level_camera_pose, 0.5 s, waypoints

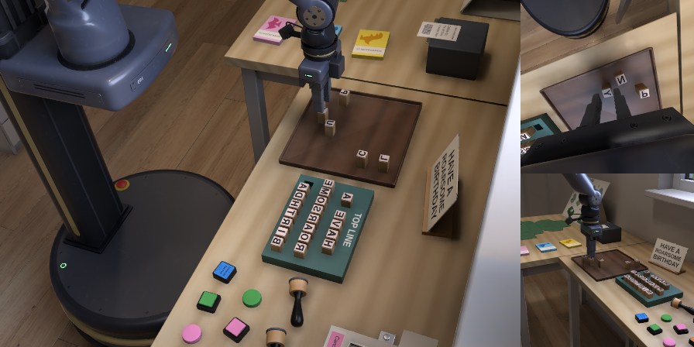R 47 810 978, 1 100 0, 44 -1 90, 25. Base. Camera 869, -7 72 69, 99 10 0
R512702494501600500544499590025 B500500500

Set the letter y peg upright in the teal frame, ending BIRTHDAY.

R512708494501600500544499590025
